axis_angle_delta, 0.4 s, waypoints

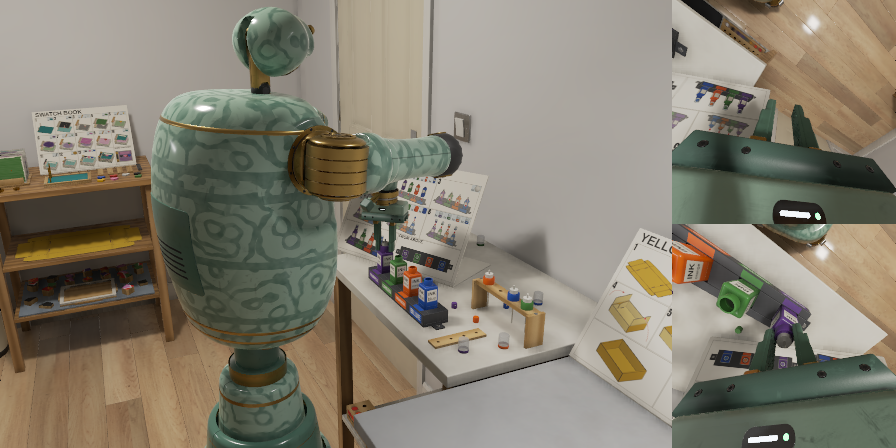R 433 82 101, -1 -1 -100, -52 85 -1, 25. L 419 379 177, 0 -1 -100, -14 99 -1, 24. Base. Camera -541 -1064 691, 55 77 -33, 81 -59 -3

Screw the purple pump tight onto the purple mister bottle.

right position: 0.2 0.0 0.0; rotation: -0.51 -0.42 -0.75 0.7; gripper: 4.4
left position: 0.0 0.0 0.0
base: 0.0 0.0 0.0
